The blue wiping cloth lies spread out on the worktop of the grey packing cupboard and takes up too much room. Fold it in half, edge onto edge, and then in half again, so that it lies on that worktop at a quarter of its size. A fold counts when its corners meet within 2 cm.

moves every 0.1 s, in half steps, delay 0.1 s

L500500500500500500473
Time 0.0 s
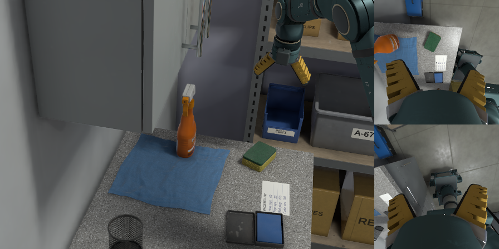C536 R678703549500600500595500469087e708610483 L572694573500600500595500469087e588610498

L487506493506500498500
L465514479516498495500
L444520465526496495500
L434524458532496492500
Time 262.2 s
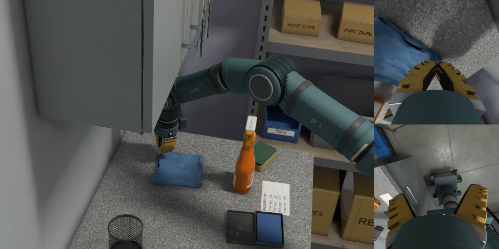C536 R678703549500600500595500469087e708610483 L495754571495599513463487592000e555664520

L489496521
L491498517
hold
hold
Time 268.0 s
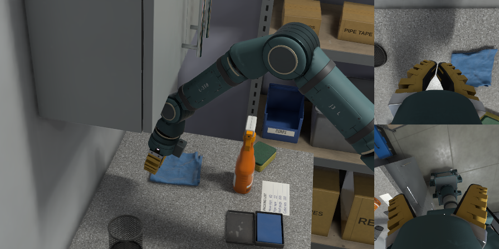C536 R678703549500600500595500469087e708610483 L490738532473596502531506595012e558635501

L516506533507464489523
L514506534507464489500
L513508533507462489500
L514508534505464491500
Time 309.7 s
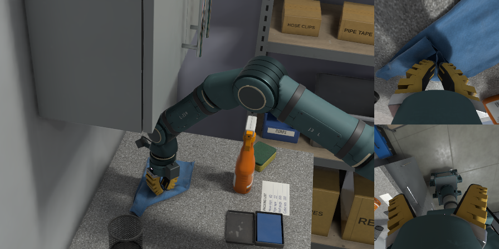C536 R678703549500600500595500469087e708610483 L495760534500600500581500559007e545653498

hold
L500500500500500500492
hold
hold
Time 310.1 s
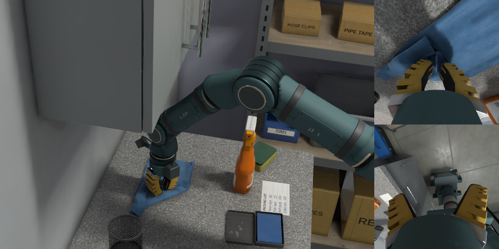C536 R678703549500600500595500469087e708610483 L495760534500600500581500559015e545653498

hold
hold
L500500500500500500497
hold
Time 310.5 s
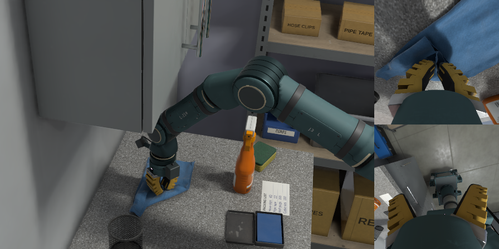C536 R678703549500600500595500469087e708610483 L495760534500600500581500559004e545653498

hold
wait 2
L502492496500504500500
L505484491500508500500
L509478483500512500500
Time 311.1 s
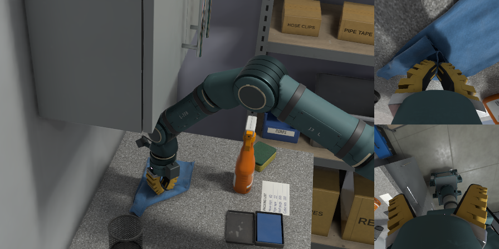C536 R678703549500600500595500469087e708610483 L495759533500600500582500557002e545653497

L511476476500516500500
L515476470500518500500
L515478468500518500500
L516484469500516500500
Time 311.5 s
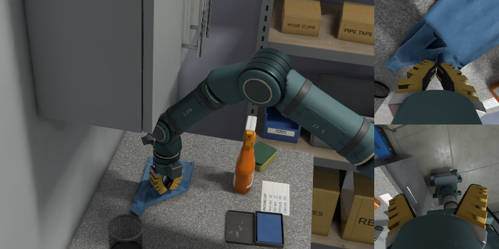C536 R678703549500600500595500469087e708610483 L498754528500600500588500548002e547647494

L513488474500514500500
L509494485
hold
hold
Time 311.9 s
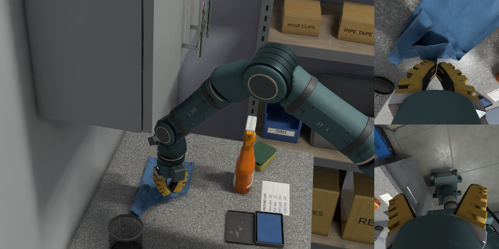C536 R678703549500600500595500469087e708610483 L500752524500600500591500541002e548642490

hold
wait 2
L504500489500506500500
L509502475500514500500
L513502464500520500500
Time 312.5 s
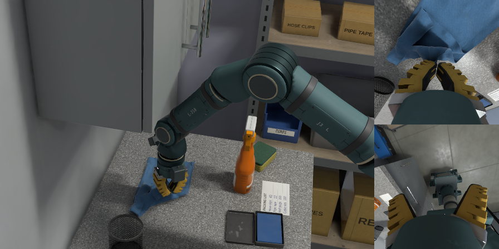C536 R678703549500600500595500469087e708610483 L501752523500600500592500540002e548642490

L515504458500522500500
L518506452499526498500
L519506450499528498500
L517508448500528500500
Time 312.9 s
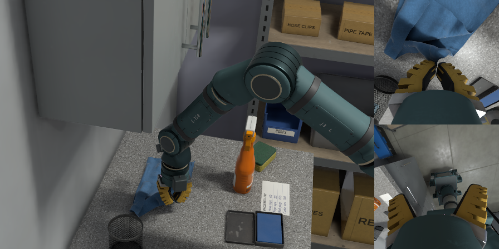C536 R678703549500600500595500469087e708610483 L504753515500600500597500524002e548639485

L516512449502528499500
L516518452502528499500
L512520454500528500500
L510522461500524500500
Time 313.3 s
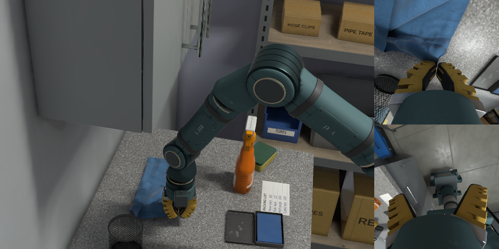C536 R678703549500600500595500469087e708610483 L507755504500600500600500504002e548637479

L511520469500520500500
L509518475500516500500
L505516483500512500500
hold
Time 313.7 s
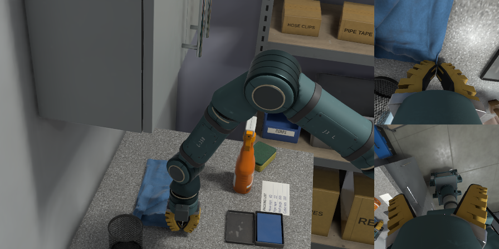C536 R678703549500600500595500469087e708610483 L509760497500600500599500489002e546638475

hold
L500500500
hold
L500500500500500500528
hold
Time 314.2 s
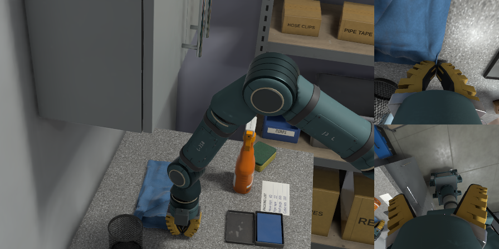C536 R678703549500600500595500469087e708610483 L509761496500600500599500486002e546639475

hold
hold
hold
hold
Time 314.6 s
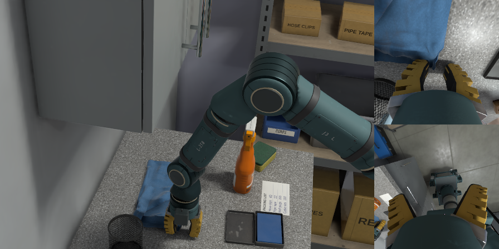C536 R678703549500600500595500469087e708610483 L509761496500600500599500486032e546639475

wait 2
L502500499
L513498497
L525496496
L535498496
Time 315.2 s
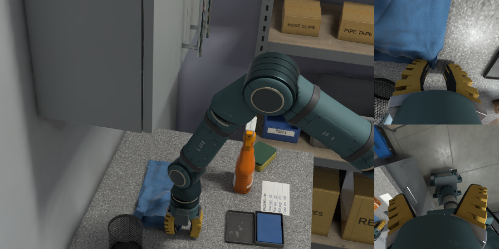C536 R678703549500600500595500469087e708610483 L510761496500600500599500486032e546638475

L532504495
L523508497
L512510499
L504506499
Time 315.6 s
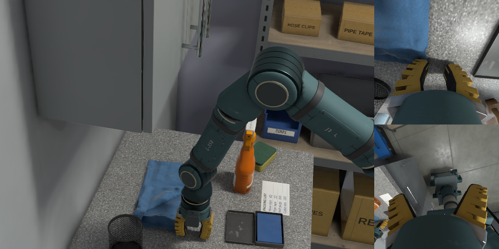C536 R678703549500600500595500469087e708610483 L516761495500600500599500486032e548636476

L504500499500498500500
L500486500499490498500
L495468504499480498500
L489454511500472500500
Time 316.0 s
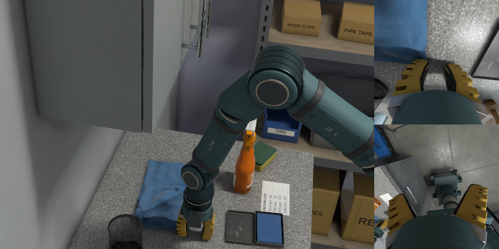C536 R678703549500600500595500469087e708610483 L517761495500600500599500489032e548636476

L483450521500466500538
L475460533500466500500
L467470542500464500500e504498512
L463478547500464500500
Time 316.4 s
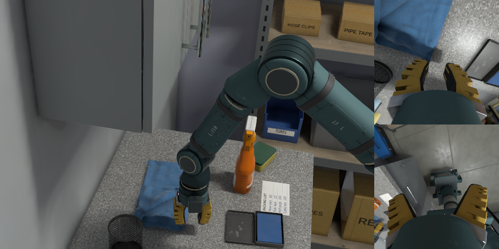C536 R678703549500600500595500469087e708610483 L514751499500600500599500511032e552631478

L465482546500466500500
L466484547500466500500
L463484547500466500500
L462484548500464500500
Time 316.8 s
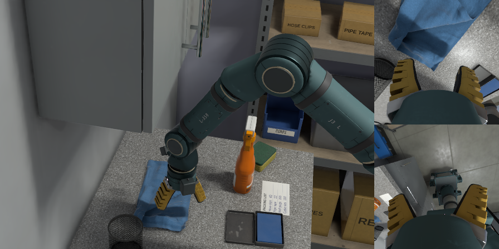C536 R678703549500600500595500469087e708610483 L506747509500600500593500536071e552633482

L465484546500466500500
L475488535500474500500
L481490528500480500500
L490496513
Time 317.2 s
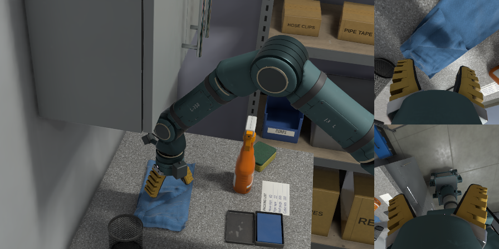C536 R678703549500600500595500469087e708610483 L499744518500600500583500556071e551636487

hold
L499500498
hold
L498500501500502500479
L492504509500514500500
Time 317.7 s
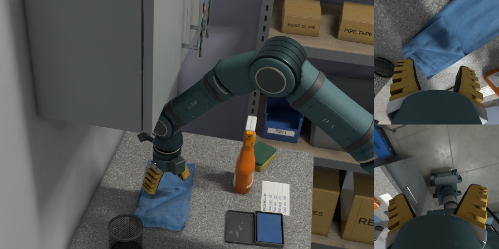C536 R678703549500600500595500469087e708610483 L498743520500600500580500560071e551637488

L485510517500528500500
L482512522500534500500
L480514523500536500500
L480512523500536500500
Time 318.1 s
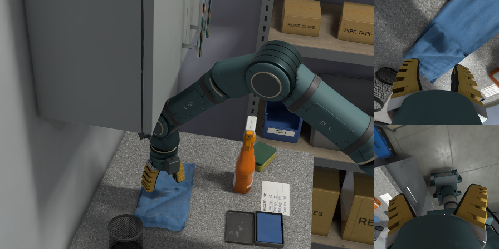C536 R678703549500600500595500469087e708610483 L495745523500600500589500546053e549640488

L480514523500538500500
L480512523501536502500
L480512523501536502500
L482512522500536500500
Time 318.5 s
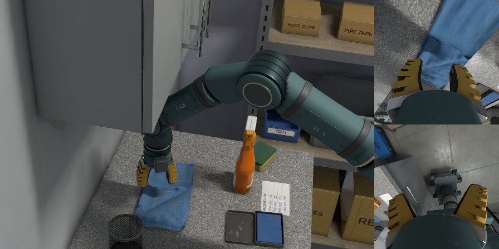C536 R678703549500600500595500469087e708610483 L491748527500600500598500522052e545646490

L482512522500538500500
L480512523500536500500
L480512523500534500500
L482512522500524500500
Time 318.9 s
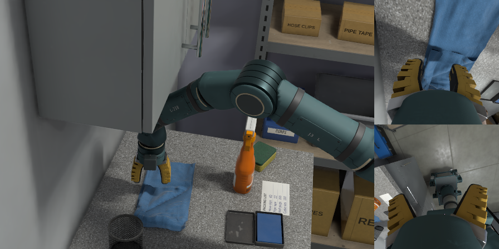C536 R678703549500600500595500469087e708610483 L487750532500600500600500495052e543653491

L485512520500514500500
L490508510
hold
L500500500501500502500
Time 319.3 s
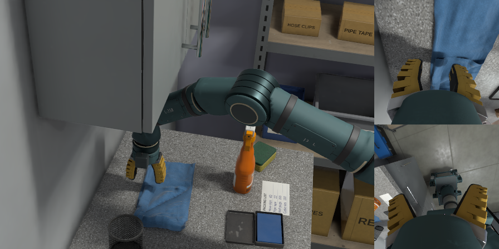C536 R678703549500600500595500469087e708610483 L484752536501600499599499483052e541659493

hold
hold
L506512495500500503488
L515524490501500504500
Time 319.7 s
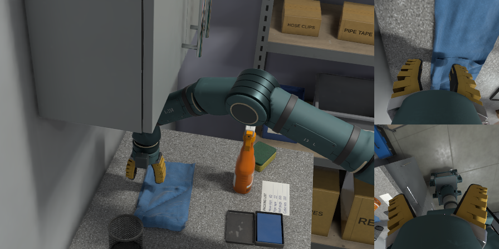C536 R678703549500600500595500469087e708610483 L484752536500600500599500483052e541659493

L517532489501500504500
L511534491501500504500
L505530496
L503524500
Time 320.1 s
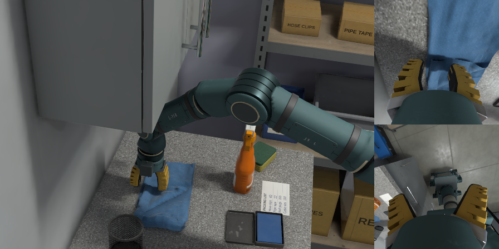C536 R678703549500600500595500469087e708610483 L487758534497600500598503483043e541658493

hold
L500504500
hold
L500502500500500500472
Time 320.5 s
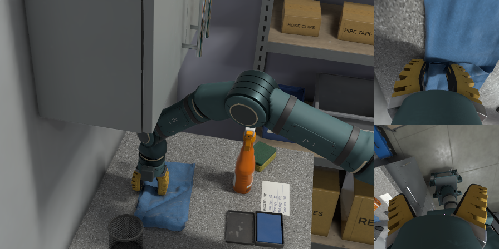C536 R678703549500600500595500469087e708610483 L487761534497600501598503483042e541660493

L500502500
hold
hold
hold
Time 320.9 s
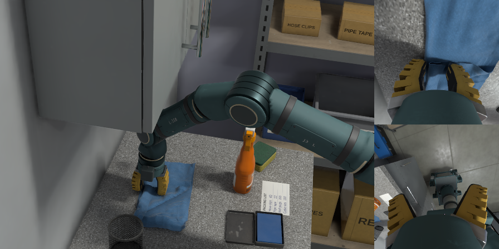C536 R678703549500600500595500469087e708610483 L487761534497600501598503483035e541660493

hold
L500500500500500500496
hold
hold
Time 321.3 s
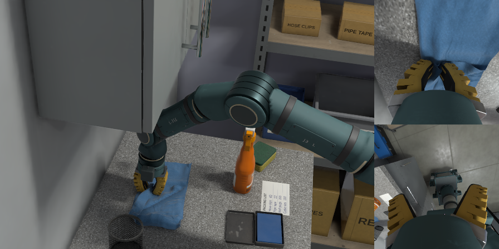C536 R678703549500600500595500469087e708610483 L487761534497600501598503483015e541660493

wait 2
L500498500500500500492
L498498501500500500492
hold
L500500500
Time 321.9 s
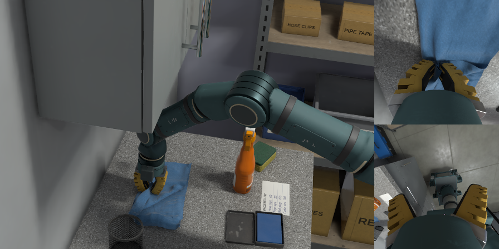C536 R678703549500600500595500469087e708610483 L487761534497600501598503483008e541660493

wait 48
L500500500500500500505
hold
hold
hold
hold
hold
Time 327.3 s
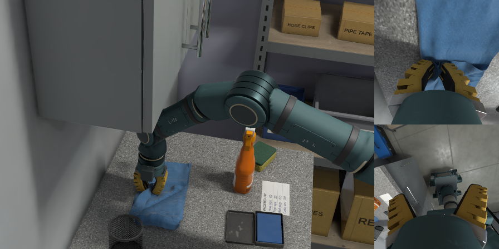C536 R678703549500600500595500469087e708610483 L487761534497600501598503483015e541660493

L500500500500500500492
L500500500500500500492
L500500500500500500492
hold
hold
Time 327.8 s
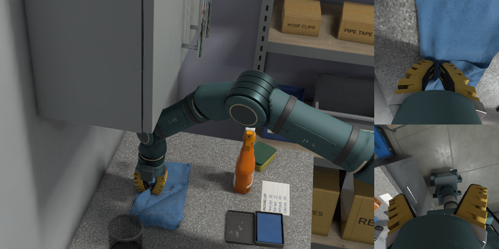C536 R678703549500600500595500469087e708610483 L487761534497600501598503483008e541660493

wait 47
L502490499
L503482495
L505474491499500498500
L509472488500500497500
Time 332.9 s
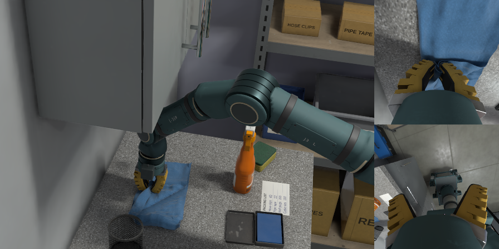C536 R678703549500600500595500469087e708610483 L487759534497600501598503483008e541658493

L508468488500500497500
L510468484499500496500
L510470484e505474481
L510476484
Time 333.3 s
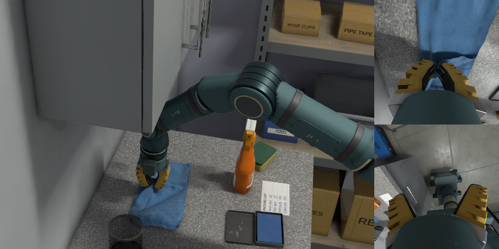C536 R678703549500600500595500469087e708610483 L489753531499600500598501483008e543652490

L507482487499500498500
L507488492
L503494495
L502496496
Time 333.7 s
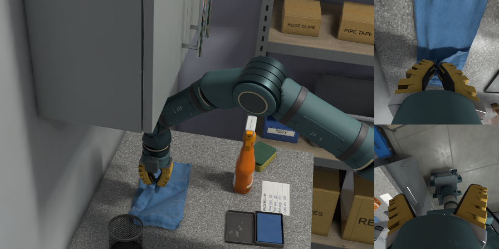C536 R678703549500600500595500469087e708610483 L491749528500600500598500483008e544648487

L500498497500500500503
hold
L500500500
hold
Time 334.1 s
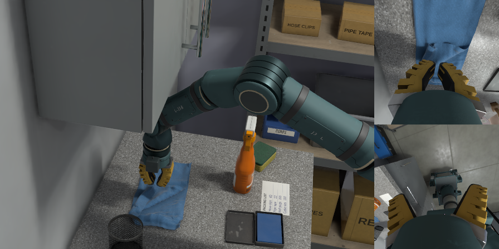C536 R678703549500600500595500469087e708610483 L491748528500600500598500483008e544647487

L500500500500500500503
L500500500500500500493
hold
hold
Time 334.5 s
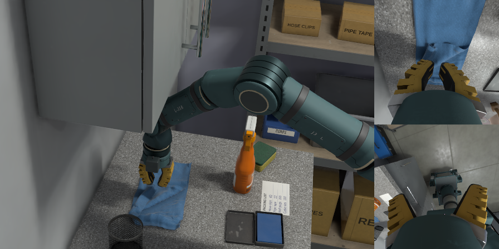C536 R678703549500600500595500469087e708610483 L491748528500600500598500483013e544647487

hold
hold
L494510512500510500531
L489520521500518500500
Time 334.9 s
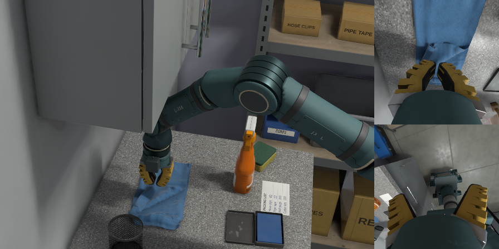C536 R678703549500600500595500469087e708610483 L491748528500600500598500482005e544647487

L487524523500520500500
L489520519500516500500
L494512512
L498506507
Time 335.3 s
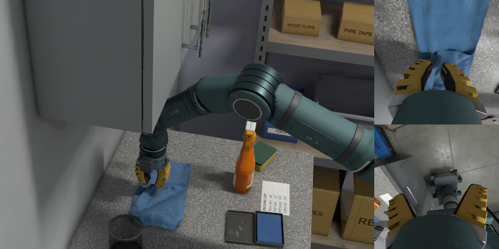C536 R678703549500600500595500469087e708610483 L489753532500600500595500470031e542653489

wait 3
L500500500
hold
hold
L491516502500506500507
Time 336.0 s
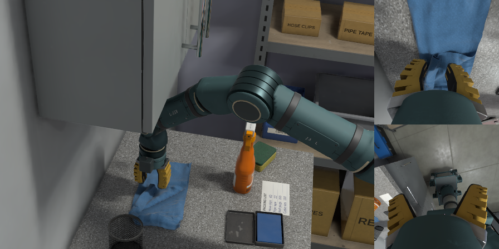C536 R678703549500600500595500469087e708610483 L488753533500600500595500470038e542655490

L485530504500512500500
L487536503
L494530502500504500500
L498522501
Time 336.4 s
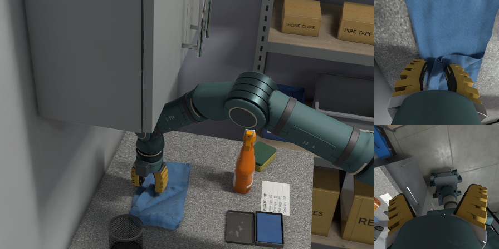C536 R678703549500600500595500469087e708610483 L486758533500600500594500465042e540660491

L498514501
L496510501
L494504502500500500496
L491498502
